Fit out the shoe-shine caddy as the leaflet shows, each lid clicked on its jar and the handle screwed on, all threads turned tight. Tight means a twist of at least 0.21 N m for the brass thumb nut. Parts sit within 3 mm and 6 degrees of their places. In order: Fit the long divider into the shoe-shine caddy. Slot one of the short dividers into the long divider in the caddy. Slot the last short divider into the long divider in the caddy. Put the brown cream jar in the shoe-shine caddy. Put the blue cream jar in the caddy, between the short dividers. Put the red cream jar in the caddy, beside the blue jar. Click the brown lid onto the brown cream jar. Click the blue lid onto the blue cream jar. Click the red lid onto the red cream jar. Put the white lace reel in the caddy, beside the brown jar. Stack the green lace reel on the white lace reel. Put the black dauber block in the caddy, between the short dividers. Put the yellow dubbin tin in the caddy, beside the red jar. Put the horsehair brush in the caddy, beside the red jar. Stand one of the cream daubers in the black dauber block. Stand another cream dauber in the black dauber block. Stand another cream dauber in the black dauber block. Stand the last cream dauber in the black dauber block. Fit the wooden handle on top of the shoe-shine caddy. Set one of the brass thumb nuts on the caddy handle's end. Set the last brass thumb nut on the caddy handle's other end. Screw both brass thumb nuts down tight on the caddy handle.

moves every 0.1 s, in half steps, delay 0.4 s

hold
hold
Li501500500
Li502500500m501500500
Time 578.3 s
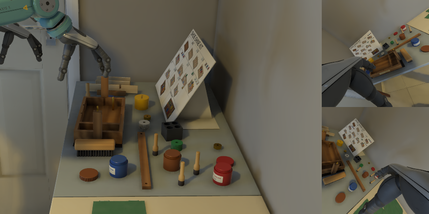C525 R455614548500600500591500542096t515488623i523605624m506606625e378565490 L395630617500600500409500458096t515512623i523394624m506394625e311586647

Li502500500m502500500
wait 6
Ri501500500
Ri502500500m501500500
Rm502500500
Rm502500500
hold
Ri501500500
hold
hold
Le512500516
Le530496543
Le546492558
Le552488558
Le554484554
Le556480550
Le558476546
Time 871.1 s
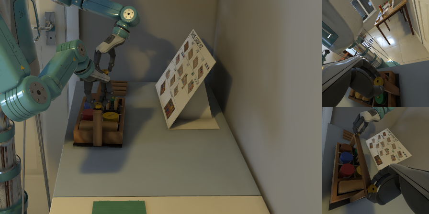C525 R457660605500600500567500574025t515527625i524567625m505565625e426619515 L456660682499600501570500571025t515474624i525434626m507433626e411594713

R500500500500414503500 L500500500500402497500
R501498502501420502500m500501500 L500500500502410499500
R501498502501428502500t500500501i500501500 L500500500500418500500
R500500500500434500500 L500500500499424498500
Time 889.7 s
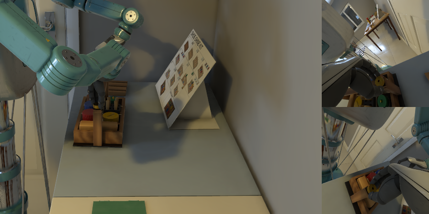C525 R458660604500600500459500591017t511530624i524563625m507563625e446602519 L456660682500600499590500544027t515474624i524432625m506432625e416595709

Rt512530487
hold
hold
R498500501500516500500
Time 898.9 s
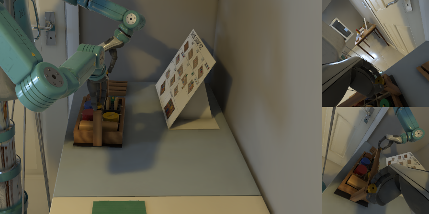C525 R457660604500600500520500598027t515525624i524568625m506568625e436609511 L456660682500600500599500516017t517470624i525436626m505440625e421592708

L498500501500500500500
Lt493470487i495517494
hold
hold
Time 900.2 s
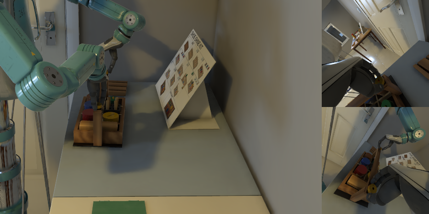C525 R457660604500600500520500598027t515525624i524568625m506568625e436609511 L456660681500600499600500509017t516470624i524435626m505440625e422590708

R501456474500518500500 L500456510502494499500t500501500i500497500m500498500e496472521
R502460463500526500500 L498444524500486500500t500503500i500495500m500495500e490458530
R503464458500532500500 L496444541500476500500t500504500i499497500m501494500e479460536
R503468458500534500500 L497448552500470500500t499503500m501495500
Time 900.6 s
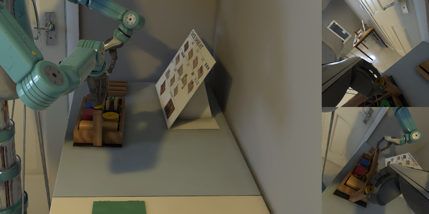C525 R458656604500600500521500598027t515525624i524568625m506568625e437608510 L456660682500600500599500516021t516473624i525435626m505439625e421590709

R501470459498532501500 L497456555498468501500t499501500m501497500
R502478466498524501500 L497466545498474501500
R503486478500516500500 L499478531500484500500
R502492489500508500500 L499490516500492500500
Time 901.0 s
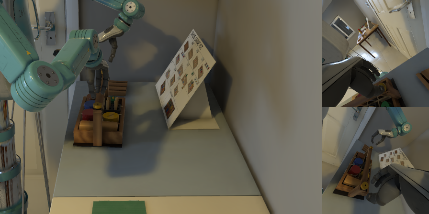C525 R458647597500600501538499592027t515525624i524568625m506568625e434606503 L455649687500600501596499526028t516475624i524430626m505434625e418583715

hold
L500500500
hold
hold
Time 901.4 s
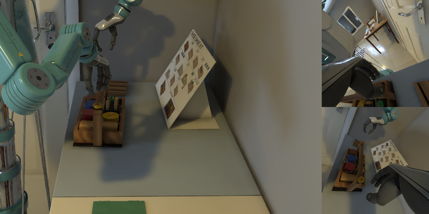C525 R458642590500600500554500584027t515525624i524568625m506568625e431606498 L455642696500600500590500543030t515476624i524430626m506431625e413579720

hold
hold
hold
hold
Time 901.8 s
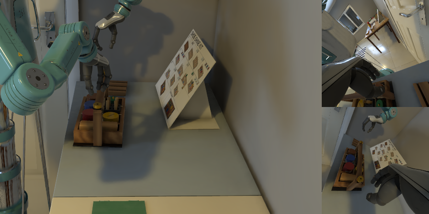C525 R458641589500600500556500583027t515525624i524568625m506568625e431606498 L455641697500600500589500545030t515476624i524430626m506431625e413578720

hold
hold
hold
hold
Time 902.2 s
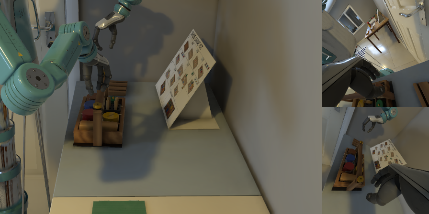C525 R458641589500600500556500583027t515525624i524568625m506568625e431606498 L455641697500600500589500545030t515476624i524430626m506431625e413578720

hold
hold
hold
hold
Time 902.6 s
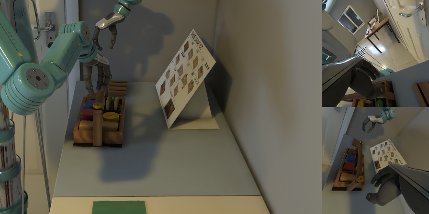C525 R458641589500600500556500583027t515525624i524568625m506568625e431606498 L455641697500600500589500545030t515476624i524430626m506431625e413578720

done
